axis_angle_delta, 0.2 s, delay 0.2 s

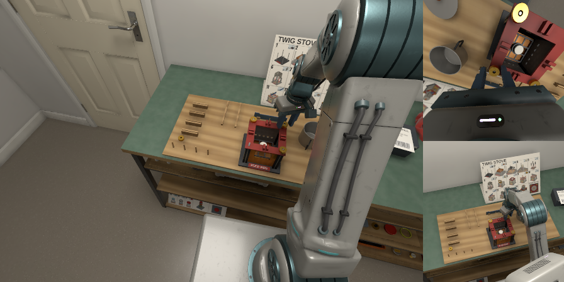R 516 0 146, 1 0 -100, -40 92 0, 33. Camera -5 164 710, 57 11 -81, 19 -98 0

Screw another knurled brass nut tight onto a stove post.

position: -0.1 0.1 -0.1; rotation: -0.02 0.00 1.00 34.3
